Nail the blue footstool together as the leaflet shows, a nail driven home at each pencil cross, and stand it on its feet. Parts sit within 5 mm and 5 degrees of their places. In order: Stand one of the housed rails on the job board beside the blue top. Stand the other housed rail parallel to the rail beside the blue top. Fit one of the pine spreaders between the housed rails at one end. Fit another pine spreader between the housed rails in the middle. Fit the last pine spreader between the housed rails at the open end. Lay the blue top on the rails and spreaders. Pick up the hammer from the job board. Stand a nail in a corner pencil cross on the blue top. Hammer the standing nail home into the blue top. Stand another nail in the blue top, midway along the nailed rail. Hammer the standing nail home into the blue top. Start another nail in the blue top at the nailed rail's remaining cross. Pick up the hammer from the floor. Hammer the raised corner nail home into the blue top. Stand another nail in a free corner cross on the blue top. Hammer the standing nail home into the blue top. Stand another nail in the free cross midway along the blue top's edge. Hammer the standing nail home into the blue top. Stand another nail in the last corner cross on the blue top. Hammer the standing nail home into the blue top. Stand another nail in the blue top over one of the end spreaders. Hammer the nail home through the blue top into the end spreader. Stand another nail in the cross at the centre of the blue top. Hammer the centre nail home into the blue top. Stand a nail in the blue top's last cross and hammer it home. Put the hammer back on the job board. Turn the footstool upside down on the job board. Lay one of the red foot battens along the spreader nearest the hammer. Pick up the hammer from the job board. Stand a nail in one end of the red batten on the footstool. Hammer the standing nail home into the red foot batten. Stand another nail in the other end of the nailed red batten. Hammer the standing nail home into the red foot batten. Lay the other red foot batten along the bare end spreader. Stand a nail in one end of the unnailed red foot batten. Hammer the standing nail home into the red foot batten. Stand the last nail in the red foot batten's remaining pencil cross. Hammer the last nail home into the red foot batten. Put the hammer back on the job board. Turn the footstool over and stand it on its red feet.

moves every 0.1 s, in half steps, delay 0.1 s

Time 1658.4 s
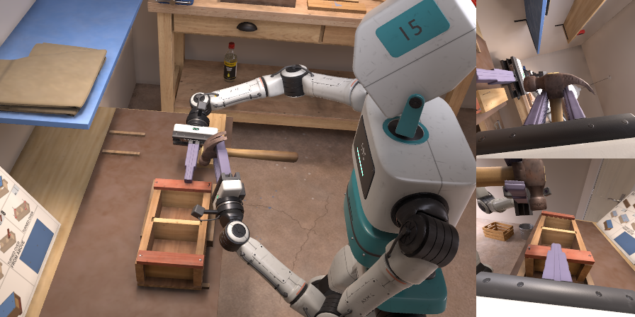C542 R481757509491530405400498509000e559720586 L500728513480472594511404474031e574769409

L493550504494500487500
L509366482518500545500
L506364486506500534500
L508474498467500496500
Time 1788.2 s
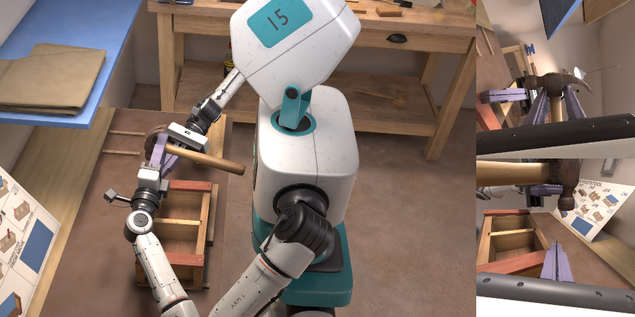C542 R459757509449533421416499554002e539703613 L466723511512491599504401490032e495747381

L494548508479498492500
hold
hold
hold
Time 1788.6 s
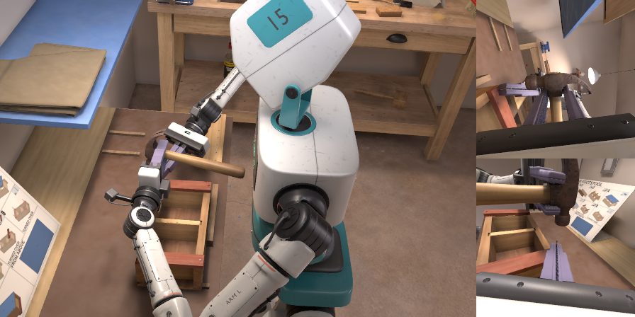C542 R459757509449533421416500554002e539703613 L465729512511500599500400500032e492742379

hold
hold
L498498501
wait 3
L503442491525504507500
L509396481547506515500
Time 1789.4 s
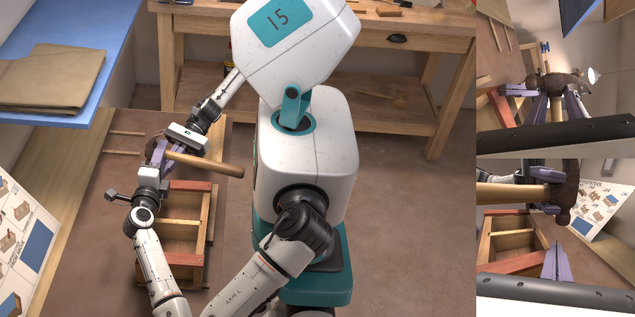C542 R459757509449533421416500554002e539703613 L465725511513493599502400493032e494745381

L505422484537502511500
L499494496508500499500
L488638521464500467500e495488483
L482726529442500449500e484474482
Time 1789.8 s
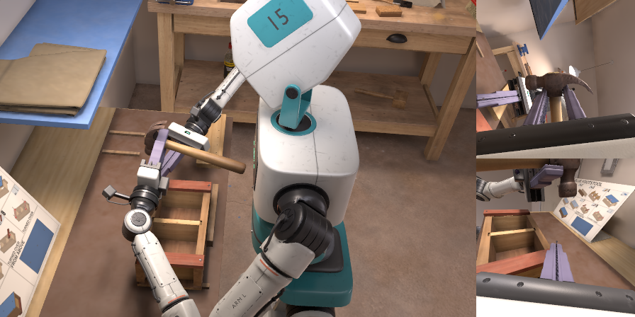C542 R459757509449533421416499554002e539703613 L465727511513489599497401489032e497749383

L495548504491500490500e500498494
L512350477537498537500e508510504
L509380489518500530500
L502524508473500500500
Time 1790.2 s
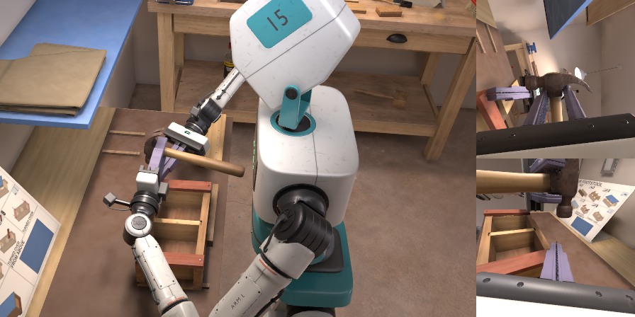C542 R459757509449533421416499554002e539703613 L466721510513487598504401487032e495747382

L493566511472498490500
L495526504
hold
hold
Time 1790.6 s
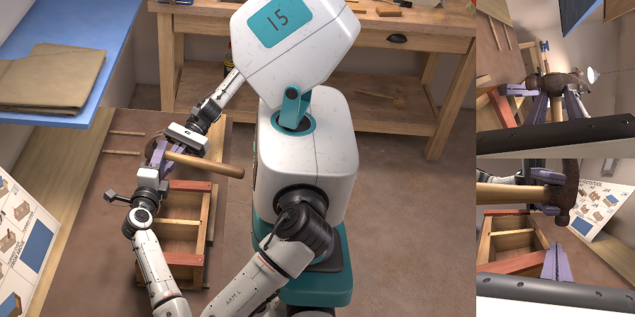C542 R459757509449533421416499554002e539703613 L465730512512499599500400499032e493743380

R500500500500500500500
L500498500500500500500
hold
hold
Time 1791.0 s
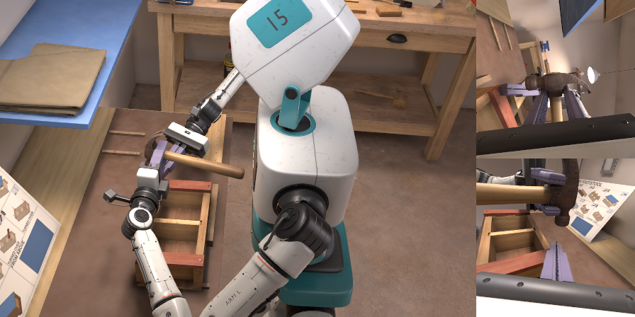C542 R459757510449533421416499554002e539703613 L465730512512500599500400500032e492743380

R500500500500500500512
hold
hold
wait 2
R504498505
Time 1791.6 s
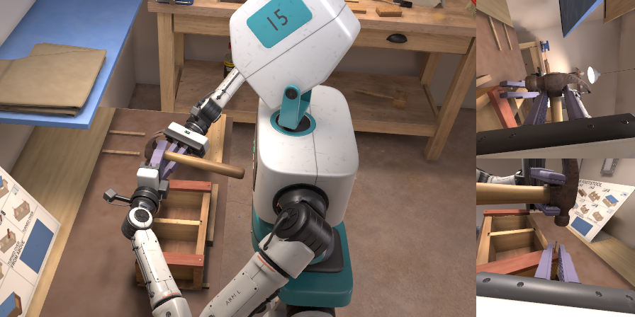C542 R459757510449532421416499554014e539703613 L465730512512500599500400500032e493743380

R508494512
R520486523500498500500
R536482533500496500500
R554488512500484500500
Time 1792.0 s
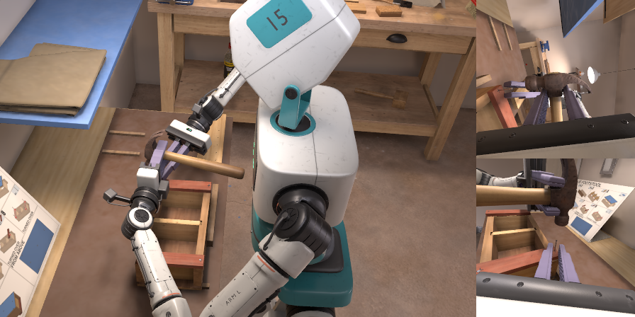C542 R462755513449532420416499553014e548701614 L465730512512499599500400500032e493743380

R570498482501472497500
R569502467503468497500
R561502468502470499500
R540510479502480499500
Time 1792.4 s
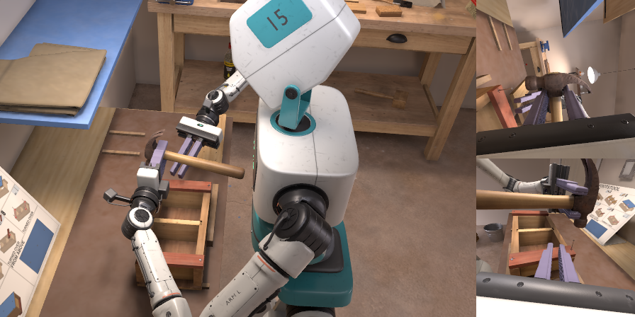C542 R476754510465534413407500537014e551701614 L465730512512499599500400500032e493743380

R518518492
R506520498500498500500
R502518499
R500512500
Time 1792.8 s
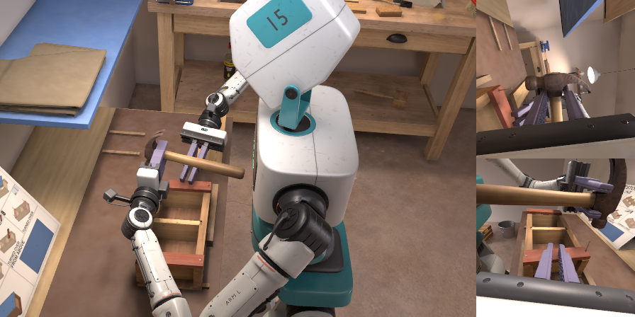C542 R480757508471534410405500531014e549701614 L465730512512500599500400500032e493743380

hold
hold
R496518501
R496524501
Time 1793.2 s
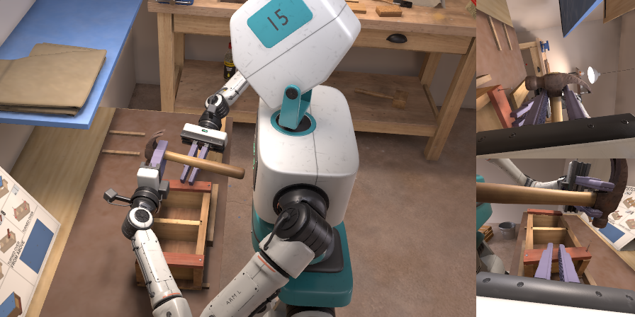C542 R480757508471533410405500530014e548701614 L465730512512500599500400500032e493743380

R497530503
R497534505
hold
R495536506
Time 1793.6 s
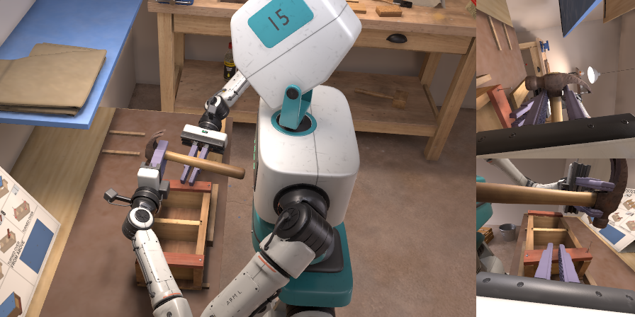C542 R480757507472530409405499530014e547701614 L465730512512499599500400500032e493743380

hold
hold
L497500499500508500500
L497500499500518500500
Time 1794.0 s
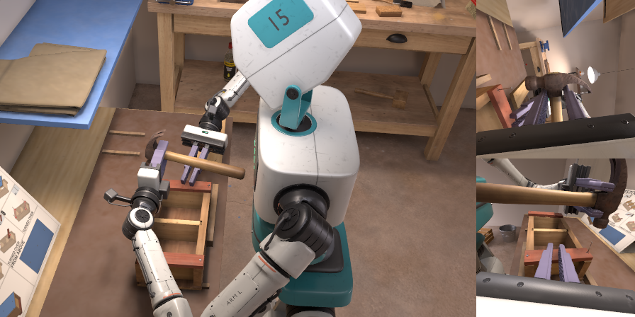C542 R481757507472530409404499530014e547701614 L465730512513500599500400500032e492743381

L497502499500526500500
L497502497500532500500
L497502497500534500500
L499502496500534500500
